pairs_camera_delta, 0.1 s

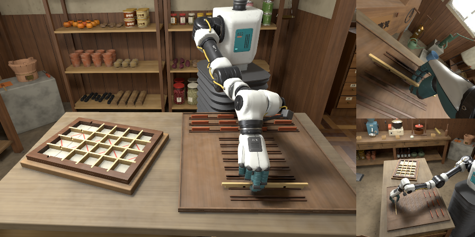R 216 179 687, 3 87 50, -3 50 -87, 16, tips 15 31 124, 21 62 126, 4 62 125, -9 38 59, -21 38 55. Base. Camera 531, -3 -87 -50

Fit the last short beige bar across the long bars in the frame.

position x=+0 y=+0 z=+0 grip=-11 thumb thumb_x=+0 thumb_y=+10 thumb_z=+0 index index_x=+0 index_y=-7 index_z=-1 middle middle_x=+0 middle_y=-7 middle_z=-2 ring ring_x=+0 ring_y=+0 ring_z=+0 little little_x=+1 little_y=+0 little_z=+0 | base forward=+0 left=+0 turn_left=+0.0
